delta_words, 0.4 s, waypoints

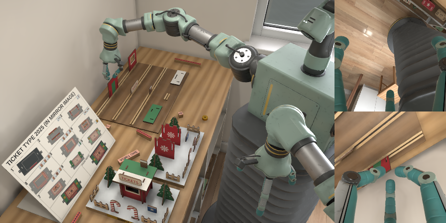R -265 886 1232, -12 99 -2, -99 -12 -12, 19, tips 0 -18 146, 15 9 146, -15 9 147. L 268 736 514, 0 100 0, -65 0 76, 142, tips 0 82 147, 71 -41 147, -71 -41 147. Base. Camera 1053, 0 67 74, 100 0 0

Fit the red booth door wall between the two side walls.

R left 11 down 22 away 59 cw 25 tipleft 1 open 1t500500500i500500500m500500500 L right 0 B500500500
